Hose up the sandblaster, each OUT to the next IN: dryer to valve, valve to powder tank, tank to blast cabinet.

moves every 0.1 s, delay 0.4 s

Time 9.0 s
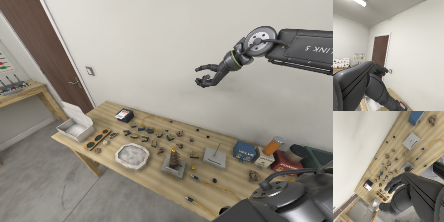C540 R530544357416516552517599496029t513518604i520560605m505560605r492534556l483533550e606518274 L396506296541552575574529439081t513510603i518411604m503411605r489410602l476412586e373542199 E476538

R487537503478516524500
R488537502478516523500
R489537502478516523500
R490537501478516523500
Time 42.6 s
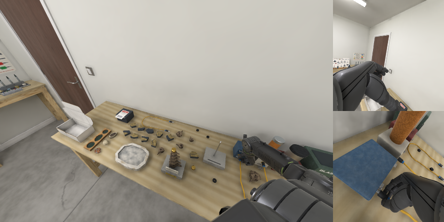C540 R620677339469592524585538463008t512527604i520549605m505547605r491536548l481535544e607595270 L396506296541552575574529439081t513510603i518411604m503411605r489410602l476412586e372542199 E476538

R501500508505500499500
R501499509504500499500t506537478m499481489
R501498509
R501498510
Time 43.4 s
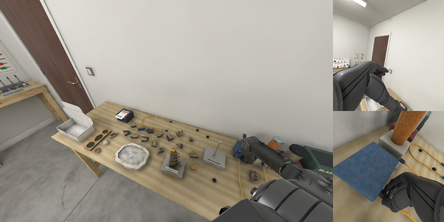C540 R621678342470591528585538464007t512528604i521549605m505547605r491536547l481535543e607596271 L396506297541552575574530439081t513510603i518411604m503411605r489410602l476412586e372543200 E476538

R500499515
hold
R500498513
R501498513
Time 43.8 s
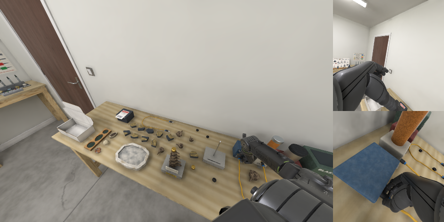C540 R621678344471592527585538464007t510529604i521549605m505548605r491536547l481535543e606596273 L396506297541552575574530439081t513510603i518411604m503411605r489410602l476412586e373543201 E476538

R502498513
hold
hold
hold
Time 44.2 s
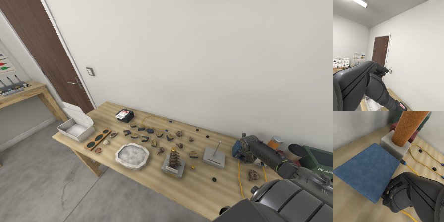C540 R621678345471592527585538464007t510529603i521550606m504548605r491536547l481535543e605597275 L396506297541552575574530439081t513510603i518411604m503411605r489410602l476412586e373543201 E476538

hold
R500499507
R500499503
R501499500
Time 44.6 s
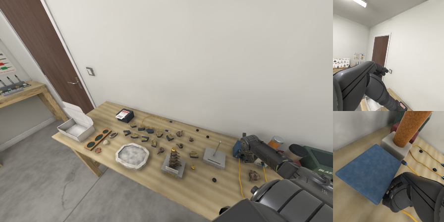C540 R622677345471592527585538464007t510529603i521550606m504548605r491536547l481535543e605597274 L396506297541552575574530439081t513510603i518411604m503411605r489410602l476412586e373543201 E476538

R501500497
R500500496
hold
hold
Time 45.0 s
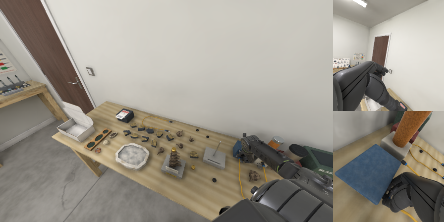C540 R622677344471591528585538464007t511529604i521550606m505548605r491536547l481535543e606596273 L396506297541552575574530439081t513510603i518411604m503411605r489410602l476412586e372543200 E476538

hold
hold
Rt506537479i494478490
Rt504528488i496485494m499487493r500500501l501500501
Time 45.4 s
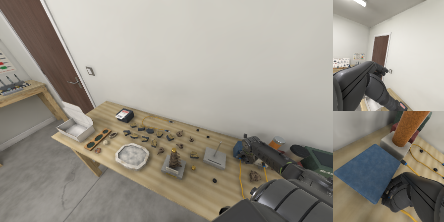C540 R622677342471591528585539465007t512529604i522549606m505547605r491536547l481535543e607595270 L396506297541552575574529439081t513510603i518411604m503411605r489410602l476412586e373542199 E476538

Rt501508497i499499498m500502498r500498505l501498504
Rt500492500i499509499m501512500l501497505
Rt500490500i499511499m502514500l501498506
Rt500489501i499511500m501512501
Rt500494500i499505500m500505500r500500502
R500499499t500499500m500501500l500500501
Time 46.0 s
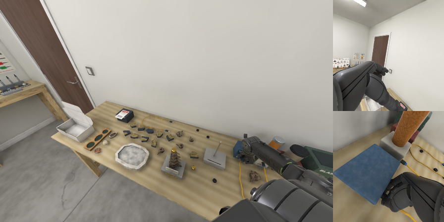C540 R622677342470591529585539465009t513527604i522549606m503547605r491536548l482535544e607595270 L396506296541552575574529439081t513510603i518411604m503411605r489410602l476412586e372542199 E476538

R500498498m500499500
R502493493501500499500r500500502
R502487487502499498500
R498481480504496495500
